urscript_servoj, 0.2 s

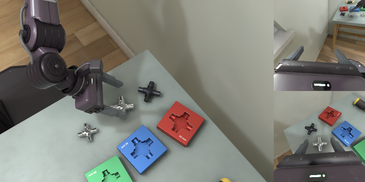R joints 61 -9 132 109 -9 -74 78, 289 -537 62, 59 -33 -74, -49 -87 0, 77. L joints 17 65 -56 127 -21 -15 -146, 394 54 187, 41 -70 -59, -91 -35 -22, 110. Torso joints 842. Camera 139 -872 742, 26 42 -87, 82 -57 -3
servoj([1.0584, -0.1558, 2.3087, 1.9051, -0.1606, -1.2838, 1.3575]) # right
rq_move(76) # right
servoj([0.3050, 1.1299, -0.9701, 2.2223, -0.3628, -0.2675, -2.5401]) # left
rq_move(0) # left
set_torso([0.842])

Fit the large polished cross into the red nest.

servoj([1.0495, -0.1388, 2.3255, 1.8624, -0.1682, -1.2595, 1.3459]) # right
